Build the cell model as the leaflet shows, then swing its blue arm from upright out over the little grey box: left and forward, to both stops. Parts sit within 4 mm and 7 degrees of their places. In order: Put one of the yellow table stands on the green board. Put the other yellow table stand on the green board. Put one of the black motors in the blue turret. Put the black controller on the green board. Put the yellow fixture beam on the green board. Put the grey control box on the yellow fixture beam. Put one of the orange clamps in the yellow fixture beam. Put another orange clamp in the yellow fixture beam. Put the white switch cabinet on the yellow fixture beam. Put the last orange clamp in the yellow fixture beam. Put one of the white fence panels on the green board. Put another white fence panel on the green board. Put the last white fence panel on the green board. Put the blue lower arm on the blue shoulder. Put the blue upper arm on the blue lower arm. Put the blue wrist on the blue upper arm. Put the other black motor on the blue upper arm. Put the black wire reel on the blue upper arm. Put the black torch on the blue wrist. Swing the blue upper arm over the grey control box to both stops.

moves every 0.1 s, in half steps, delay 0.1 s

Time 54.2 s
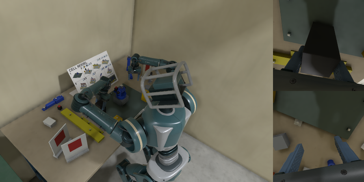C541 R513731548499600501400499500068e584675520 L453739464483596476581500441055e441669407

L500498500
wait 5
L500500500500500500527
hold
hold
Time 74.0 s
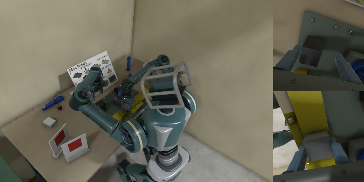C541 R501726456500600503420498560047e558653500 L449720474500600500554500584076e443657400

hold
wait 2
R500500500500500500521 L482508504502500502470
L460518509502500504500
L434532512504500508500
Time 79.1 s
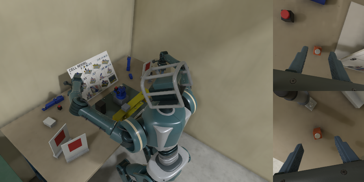C541 R578741591500600501475499597068e608683521 L402742484475596515553501585046e438674405

L500552500
L500550500
L502540500
L502528500
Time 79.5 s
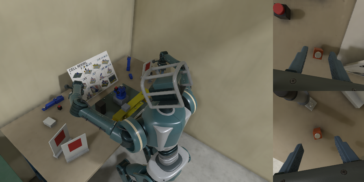C541 R578741591500600501475499597068e608683521 L402752484475596514553501585046e438679407

L500514500
hold
hold
hold
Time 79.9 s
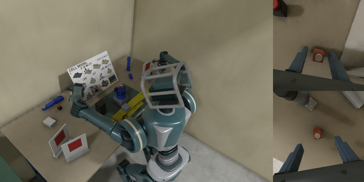C541 R578741591500600501475499597068e608683521 L402756484475596514553501585046e438681407

L500498500500500500469
hold
L500500500
hold
hold
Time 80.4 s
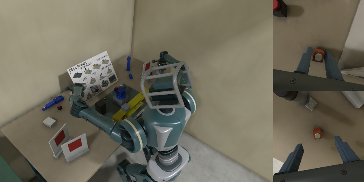C541 R578741591500600501475499597068e608683521 L402756484475596514553501585024e438681407

hold
L502488500
L504468500e504474496
L520446502e504462492
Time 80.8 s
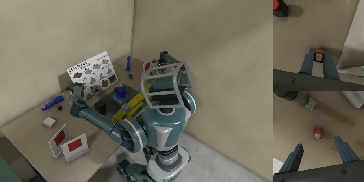C541 R578741591500600501475499597068e608683521 L402754484475596514553501585020e438680407

L546432505e506452488
L568428508500502500500
L582430508
L590436510
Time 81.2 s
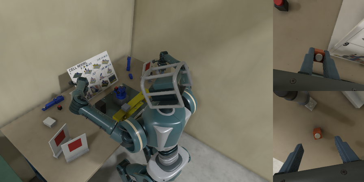C541 R578741591500600501475499597068e608683521 L413740485475596515553501585020e439671405

L594440510
L594442510500502500500
L594442508
L596444506498502498500
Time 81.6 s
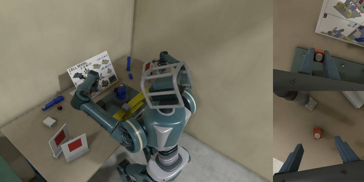C541 R578741591500600501475499597068e608683521 L432727487475595516554501584020e443661404

L596446504498502498500
L598450500e532456509
L600454494500502500500
L602460486500504500500
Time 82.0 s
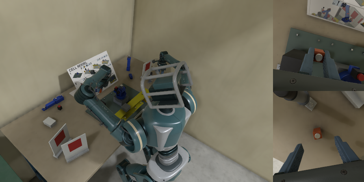C541 R578741591500600501475499597068e608683521 L453716488475596515555501584020e449652406

L604468480
L603472474
L605478470500502498500
L603484464
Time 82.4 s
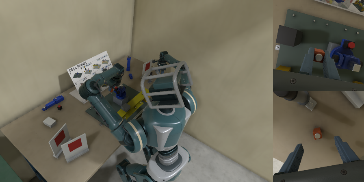C541 R578741591500600501475499597068e608683521 L474709484476596516556500583020e455645407

L601492458498502500500e538466501
L599498452498502500500
L599504450
L597512450500502498500
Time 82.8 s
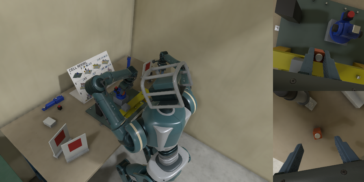C541 R578741591500600501475499597068e608683521 L496707475476596516558501582020e463638408

L597522452
L585538458
L565554467498502500500
L541560479
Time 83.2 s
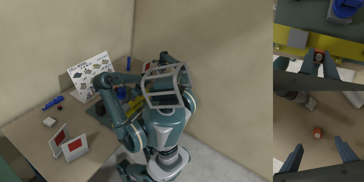C541 R578741591500600501475499597068e608683521 L515713465476596517558500581020e472634411

L518552490
L504534498
L500514500
hold
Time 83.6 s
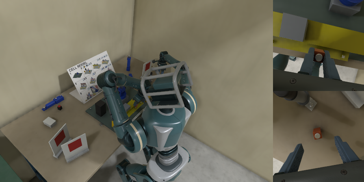C541 R578741591500600501475499597068e608683521 L519723463477596516559501581020e476635417

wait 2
L500502502502500500500
L500506502
L498510502
L498512502
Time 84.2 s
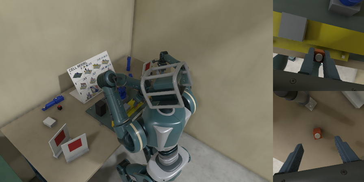C541 R578741591500600501475499597068e608683521 L519723464477596517559500581020e476635417

L500512500
L502512500
L500512500
L500512500
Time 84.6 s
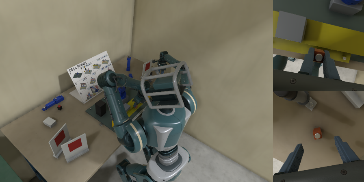C541 R578741591500600501475499597068e608683521 L519726464477596517559500581020e477636418

L500512500
L500500500
hold
hold
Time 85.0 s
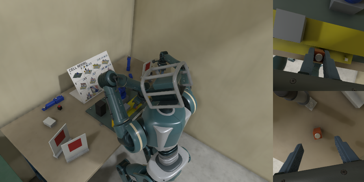C541 R578741591500600501475499597068e608683521 L519728464477596517559500581020e477637419

hold
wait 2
L500496500
L500492500
L500488500
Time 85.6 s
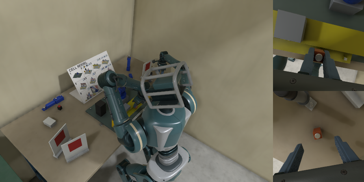C541 R578741591500600501475499597068e608683521 L519726464477596517559500581020e477636419

L500490500
L500494500
hold
hold
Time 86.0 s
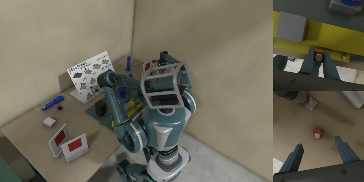C541 R578741591500600501475499597068e608683521 L519725464477596517559500581020e476636418

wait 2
L500502500
L500506500500500498500
L500510500
L500512500
L500512500
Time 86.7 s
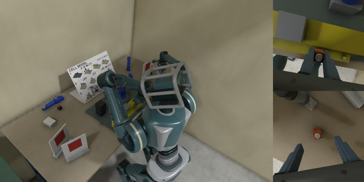C541 R578741591500600501475499597068e608683521 L519726464477596517559500581020e476636418

L500512500
L500512500
L500512500
L500510500
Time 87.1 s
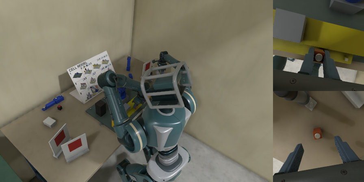C541 R578741591500600501475499597068e608683521 L519728464477596517559500581020e476637419

L500508500
L500500500
hold
hold
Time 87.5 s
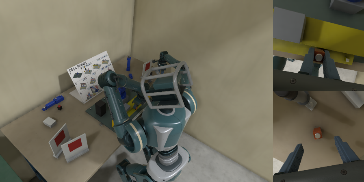C541 R578741591500600501475499597068e608683521 L519729464477596517559500581020e477637420

hold
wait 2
L500500500500500500527
hold
hold
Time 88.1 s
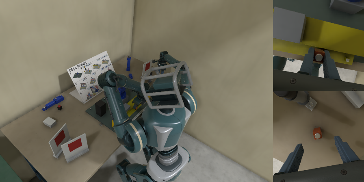C541 R578741591500600501475499597068e608683521 L519729464477596517559500581025e477637420

hold
hold
hold
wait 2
L500496500
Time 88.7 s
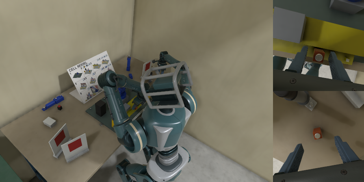C541 R578741591500600501475499597068e608683521 L519729464477596517559500581047e477637420

L500480500
L498460500
L484446498
L466444497498500498500
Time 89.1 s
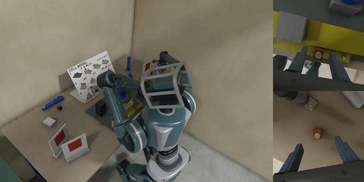C541 R578741591500600501475499597068e608683521 L518724464477596517559499581047e476636418

L434458492494502494500
L408476490494504492500
L392490485492504492500
L390498485492504492500
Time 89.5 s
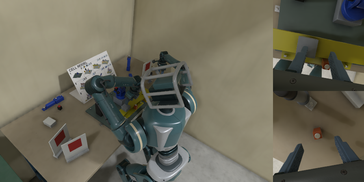C541 R578741591500600501475499597068e608683521 L503716462482597514560499580047e463637407

L392500485492504490500
L392502483490506490500
L392504481490506490500e449542437
L392508477490506490500e457540439
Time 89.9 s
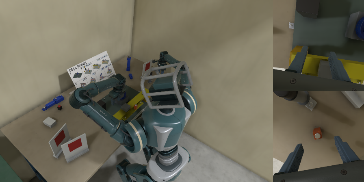C541 R578741591500600501475499597068e608683521 L480716458490599508563500577047e447646393

L395512472488506490500e463542443
L397514468488506490500e469542447
L399518462488506488500e473542449
L401520458488506488500e477540453
